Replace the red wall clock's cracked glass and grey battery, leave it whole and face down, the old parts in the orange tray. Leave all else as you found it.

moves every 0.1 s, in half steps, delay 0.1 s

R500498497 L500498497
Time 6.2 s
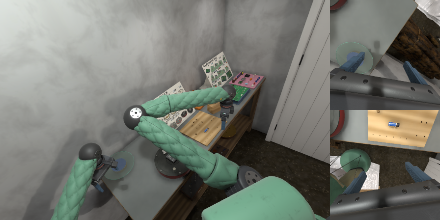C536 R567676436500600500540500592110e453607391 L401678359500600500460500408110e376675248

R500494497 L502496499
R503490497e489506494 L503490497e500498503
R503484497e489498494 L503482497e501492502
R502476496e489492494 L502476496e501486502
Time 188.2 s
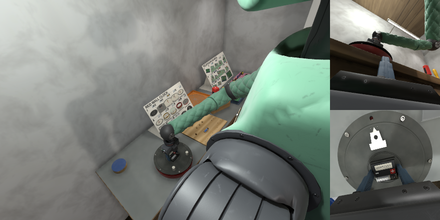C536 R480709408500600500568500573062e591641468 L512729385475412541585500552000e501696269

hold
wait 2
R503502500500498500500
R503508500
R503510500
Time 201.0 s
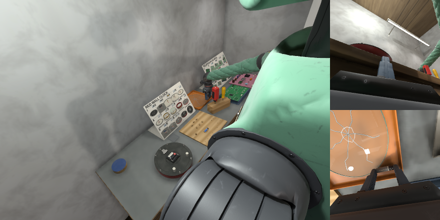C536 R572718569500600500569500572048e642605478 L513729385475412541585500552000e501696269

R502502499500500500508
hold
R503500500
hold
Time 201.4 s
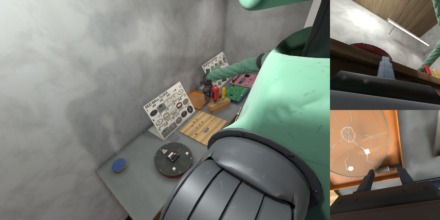C536 R572719569500600500569500572058e641605478 L512729385475412541585500552000e501696269

hold
R503494500
R503466500
R503434500
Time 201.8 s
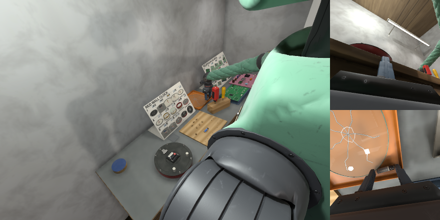C536 R572718569500600500569500573056e643604478 L513729385475412541585500552000e501696269

R504406499
R503390497498500501506
R502380499e508456509
R502376499
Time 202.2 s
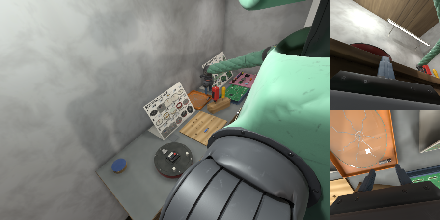C536 R572696569500600500569500572056e651592478 L513729385475412541585500552000e501696269

R503376500500500500500
R502378499
R501380492
R497384476
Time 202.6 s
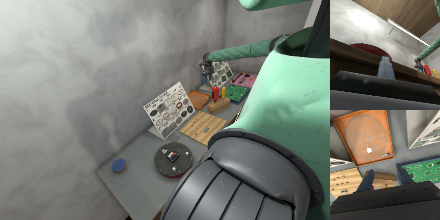C536 R571668568500600500569500572062e658582477 L512729385475412541585500552000e501696269

R490408443
R482438409
R478466392
R475488379
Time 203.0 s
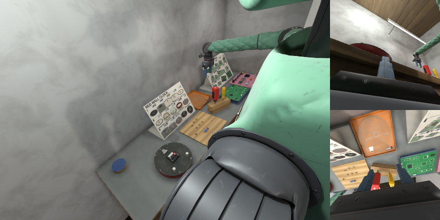C536 R568650553500600500569500572062e668574472 L513729385475412541585500552000e501696269

R473502378
R472504376
R475504379
R474506382
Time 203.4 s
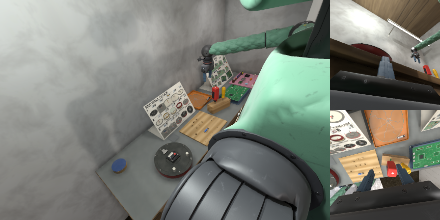C536 R562649530500600501569499572062e673571469 L512729385475412541585500552000e501696269

R473504380
R473504378
R473504375
R475504376e481516514
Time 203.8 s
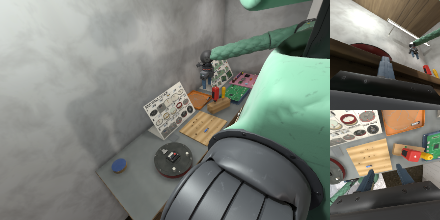C536 R555650504500600501569499572062e676569467 L512729385475412541585500552000e501696269

R473506378
R474514385
R479544396
R483574417
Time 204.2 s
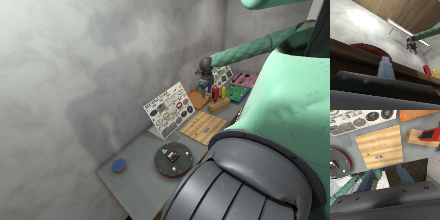C536 R548651477500600500569500572062e674571468 L513729385475412541585500552000e501696269

R490604448
R499618480
R502626493
R503622497e456558514
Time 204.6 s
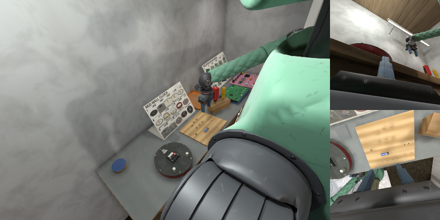C536 R545672465500600500569500572062e668581471 L512729385475412541585500552000e501696269

R504618499
R504612502
R504594499
R503568500
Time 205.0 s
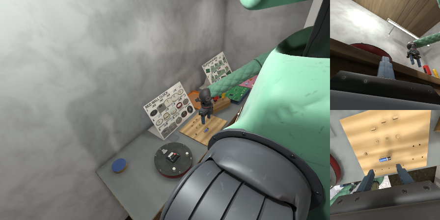C536 R545701465500600499569500572062e661594472 L512729385475412541585500552000e501696269

R503536500
R503510500
R503500500
hold
hold
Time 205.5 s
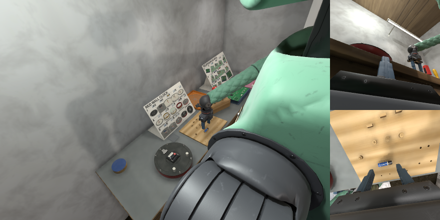C536 R545707465500600500569500572062e660596472 L513729385475412541585500552000e501696269

hold
hold
R504500502
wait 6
R502526499
